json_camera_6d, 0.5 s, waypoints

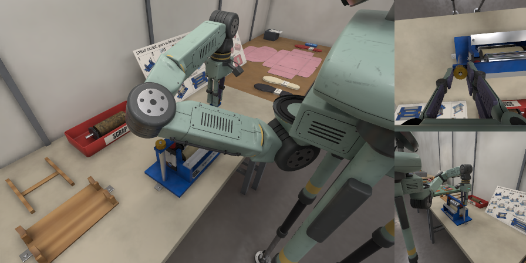R 70 -123 758, -3 76 65, -66 47 -58, 28. Base. Camera 1385, 3 -76 -65
{"arm": {"position": [0.070, -0.123, 0.758], "rotation": [0.748, 0.447, -0.491, -0.664, 0.472, -0.580], "gripper": 0.028}, "base": [0.000, 0.000, 0.000]}

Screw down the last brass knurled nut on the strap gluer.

{"arm": {"position": [0.070, -0.123, 0.758], "rotation": [-0.018, 0.649, -0.760, -1.000, -0.031, -0.003], "gripper": 0.018}, "base": [0.000, 0.000, 0.000]}
